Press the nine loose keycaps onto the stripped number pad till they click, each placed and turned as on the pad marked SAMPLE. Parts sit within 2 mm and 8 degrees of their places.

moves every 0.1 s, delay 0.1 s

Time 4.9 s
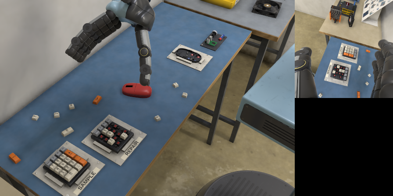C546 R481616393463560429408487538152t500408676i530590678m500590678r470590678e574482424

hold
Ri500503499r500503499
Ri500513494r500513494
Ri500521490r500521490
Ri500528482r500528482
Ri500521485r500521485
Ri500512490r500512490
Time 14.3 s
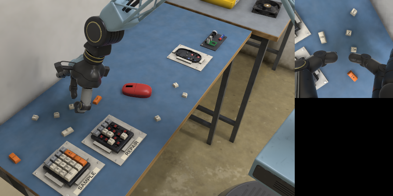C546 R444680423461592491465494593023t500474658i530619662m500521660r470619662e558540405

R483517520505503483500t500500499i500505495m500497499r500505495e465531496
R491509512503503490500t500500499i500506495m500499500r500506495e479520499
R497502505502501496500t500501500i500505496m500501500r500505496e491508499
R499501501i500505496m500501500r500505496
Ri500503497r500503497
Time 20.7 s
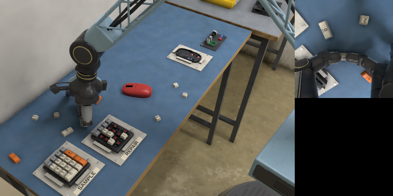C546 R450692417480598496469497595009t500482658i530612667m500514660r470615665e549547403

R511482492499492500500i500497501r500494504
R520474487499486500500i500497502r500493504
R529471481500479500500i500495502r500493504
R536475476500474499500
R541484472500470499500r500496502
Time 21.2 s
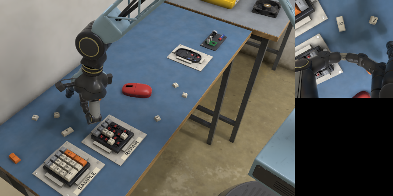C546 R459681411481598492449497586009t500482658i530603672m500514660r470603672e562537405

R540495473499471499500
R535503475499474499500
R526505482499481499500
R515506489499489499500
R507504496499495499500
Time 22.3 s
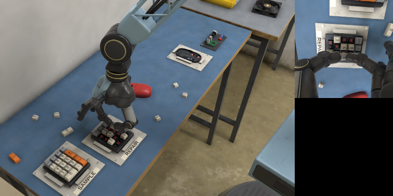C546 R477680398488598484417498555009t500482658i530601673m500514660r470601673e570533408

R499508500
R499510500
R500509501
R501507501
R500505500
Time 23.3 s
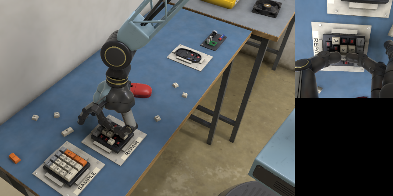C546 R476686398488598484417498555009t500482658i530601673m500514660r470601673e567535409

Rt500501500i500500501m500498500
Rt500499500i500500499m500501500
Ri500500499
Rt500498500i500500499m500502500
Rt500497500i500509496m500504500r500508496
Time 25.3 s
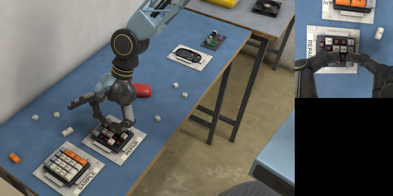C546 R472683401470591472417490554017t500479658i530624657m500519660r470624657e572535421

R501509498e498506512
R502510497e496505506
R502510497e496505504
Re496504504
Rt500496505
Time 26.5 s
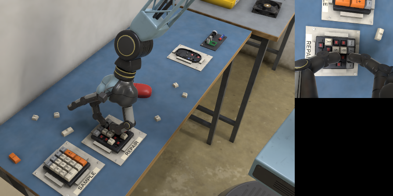C546 R473684401469590471417490555019t500478659i530624657m500521661r470624657e572536423

R498494509502498503500t500493503
R493492521504497507500t500497501
R489491535506497508500t500503497
R485493546508496505500t500506496
R482499548510496498500t500506496
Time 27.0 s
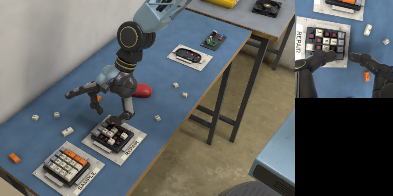C546 R470680410463589475416479550025t500472661i530624657m500521660r470624657e576535425

R482504544511497489500e475511491
R483507538511498483500e467517492
R484512537513499480500t500501499e460524493
R484515536514498479500
R488513527512498483500
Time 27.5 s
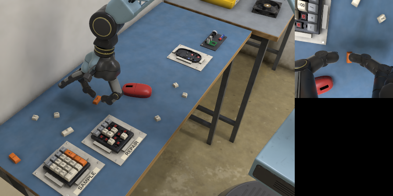C546 R462684432485598491410490543021t500477658i530624657m500521660r470624657e564542424

R492507517508499489500
R498502508505500495500
R499501502
hold
hold
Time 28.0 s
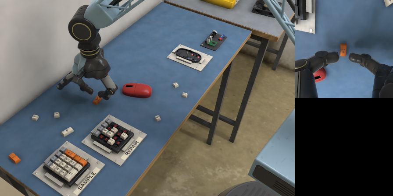C546 R459687438499600500409499541020t500477658i530624657m500521660r470624657e553550421

hold
R500505500
R501510500500499500500
R501513500
R500512500
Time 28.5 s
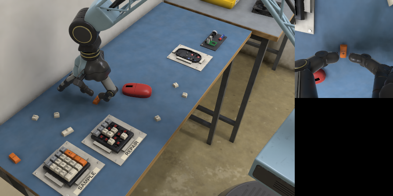C546 R459689438499600500408499540020t500477658i530624657m500521660r470624657e552550421

R500510500
R500509500
R501507500
R500505500
R500503500
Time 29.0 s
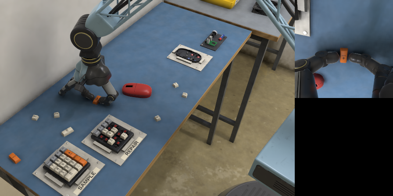C546 R459694438499600500408499540020t500477658i530624657m500521660r470624657e550553421

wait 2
R500498500t500503500m500497500
R500494500t500504500m500495500
R500494500
Rt500504500m500495500
Rm500495500
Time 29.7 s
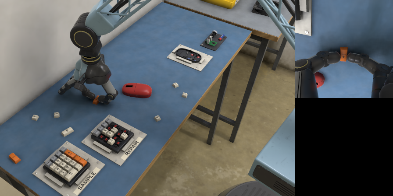C546 R459692438499600500408499540013t500481657i530624657m500517660r470624657e550552421

Rt500503500m500495500
Rt500503500m500495500
Rt500500499m500499499
Rt500502498i500496503m500496497r500495504
Ri500493506r500493506
Rt500503498i500492506m500494497r500492506
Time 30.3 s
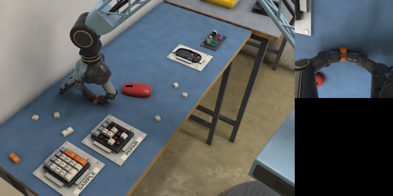C546 R459692438499600500408499540008t500482658i530624657m500513660r470624658e550552421

Ri500492506r500492506
Ri500492506r500492506
R500498500i500493505r500492505
R501496500500499499500i500493505r500492505
R502491496500495499500i500492505r500492505
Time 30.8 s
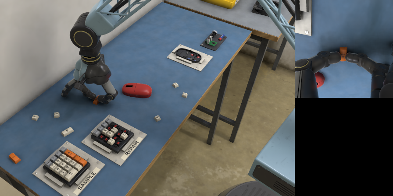C546 R459692438499600500408499540008t500482658i530612666m500513660r470612667e550552421

R505485491500489500500
R509479483500481501500i500493504r500494503
R514476476500472500500i500494503r500495503
R516477470500466500500
R517480468500463499500
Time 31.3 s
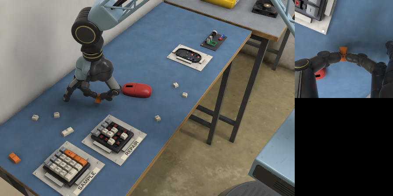C546 R464683431499600500400499509008t500482658i530602673m500513660r470601673e559544419

R518486468500462499500
R518493468499462499500
R518499468499462500500
R518502468499462500500
R516504469500464500500
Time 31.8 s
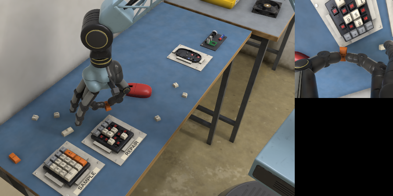C546 R471678416499600500413499452008t500482658i530600673m500513660r470600674e565539419

R514506473500470499500
R511506481500478499500
R506505490500488499500
R503503496499495500500
hold
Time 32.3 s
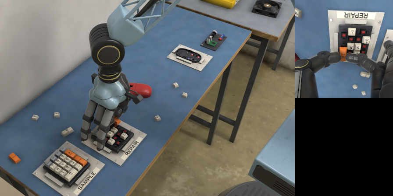C546 R478681405500600500444500417008t500482658i530600673m500513660r470600674e567538419

hold
hold
hold
R500503500
R500507500
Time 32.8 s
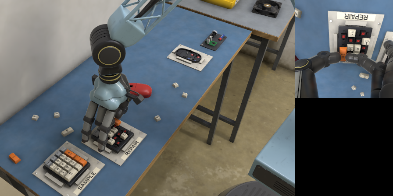C546 R478681404500600499445499417008t500482658i530600673m500513660r470600674e567539420

R500510501501501500500
R500509501
R500506500
R500504499
R500503500
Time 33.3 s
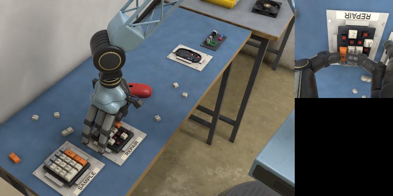C546 R478685405500600500444500417008t500482658i530600673m500513660r470600674e565540420

hold
hold
Rt500502499m500497499
Rt500501500m500500501
Rt500499500m500501500
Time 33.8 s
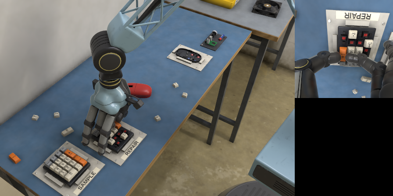C546 R478685404500600500444500417008t500482658i530600673m500513660r470600674e564540420

hold
Rt500498500m500503500
Rt500497500
Rt500497500m500505501
Rm500505501
Rm500505501
Rm500505501
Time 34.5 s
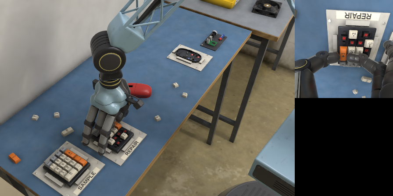C546 R478685405500600500444500417014t500479658i530600673m500516659r470600674e564540420

hold
Rm500503502
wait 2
R500495500
R500491499499500499500
R500491498497500498500i500504498m500501501r500504498
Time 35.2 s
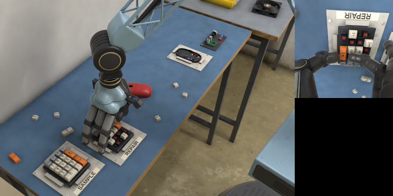C546 R478684405500600500444500417018t500478658i530600673m500520660r470600674e565540420

R499496496494500495500i500513493m500499499r500514492
R497499493488500491500t500501500i500515491r500518489
R495500489483499488500i500515490r500516489
R496501490484499489500i500513490r500511491
R498503493489499493500i500510492
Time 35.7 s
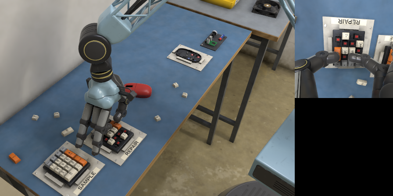C546 R477682400512598482444492417017t500479658i530616664m500519660r470618663e562546428

R500506497494500496500r500505496
R502510500r500503497
R502510502i500502499r500503497
R502509502r500505496
Rr500503497
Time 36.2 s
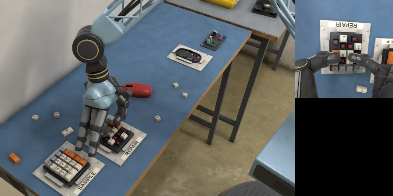C546 R477685400517595476444489418015t500481655i530625657m500519660r470617663e558552434

R501507501t500496504r500503497
Rt500495506m500500501r500505496
Rr500505496
Rt500494507
R500503500t500491507m500502501r500505496
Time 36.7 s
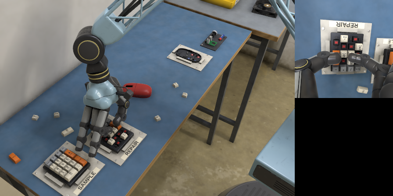C546 R477685400517596476444490418013t500482655i530625657m500519660r470620661e558552434

R501497500t500490507r500503497e503500504
R502493501500499500500t500489507m500502500e505498503
R503494502500499501500t500490506r500503497
R505494503502496503500t500494503r500504496
R511494507505492507500t500501499
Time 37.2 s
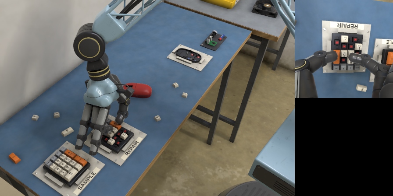C546 R478683400517596477446490417026t500472662i530625657m500521660r470621660e560550434

R520494512508486512500t500504497
R527496517510481517500t500505496r500503497
R532498521510477520500t500504497
R535499523508474520500
R535499524505474517500r500503497e548475496
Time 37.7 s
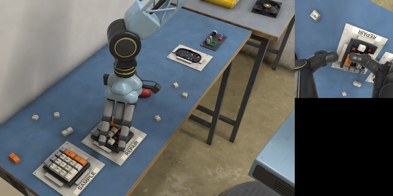C546 R491681409493600494480492402021t500476658i530625657m500521660r470620661e580535429

R532500524503475513500e540481498
R529500522501476510500e534486500
R527500521501477506500r500503497e528493507
R527500521501477502500e525499516
R527500521502477498500r500503497e521503521
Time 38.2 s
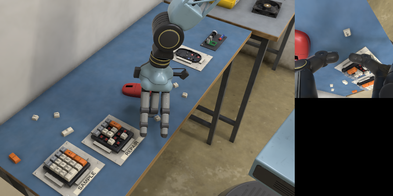C546 R504681419481598491519495402021t500477658i530625657m500521660r470619662e595529430

R528500523504474491500r500503497e512505518
R529500524507472486500r500503497
R529501523510471484500r500503497
R531503523512471485500
R533505525512471488500r500505496
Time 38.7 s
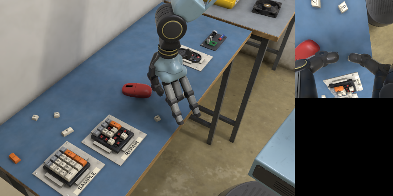C546 R519681431501600497562497421021t500477658i530625657m500521660r470616664e601530437

R533508525509471491500r500506495
R533510524507472494500
R528510521505475496500r500505496
R519507514504483497500r500505496
R511504508502491498500
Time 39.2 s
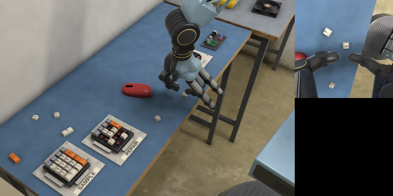C546 R535685443510599513591497458021t500477658i530625657m500521660r470620661e603529436

R504501503501496499500r500503497
hold
R500500500r500503497
Rr500504496
hold
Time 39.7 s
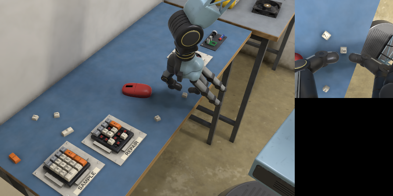C546 R536686444510598515593496463021t500477658i530625657m500521660r470621660e604529436

R500499500500503500500
R500499500499506501500r500505496
R500500501498514502500
R500500502497523503500r500503497
R500500502496531504500
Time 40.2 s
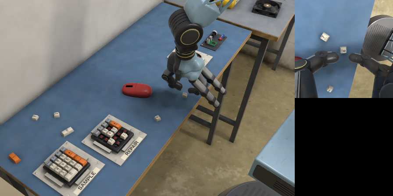C546 R537686444510599512587497451021t500477658i530625657m500521660r470625657e604529436

R500500501495535505500e502496493
R502500501494537508500
R501500501493536511500e510490484
R503500501493535512500
R501500501495534511500e508491481
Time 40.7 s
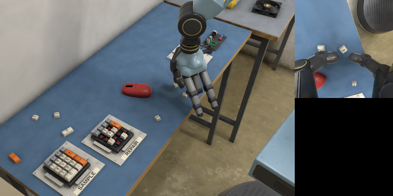C546 R537686445498600497537498407021t500477658i530625657m500521660r470625656e608526431

R501501500498535506500
R500500500500535500500
R499500500501534495500
R500500500500531493500
R499500500500524494500
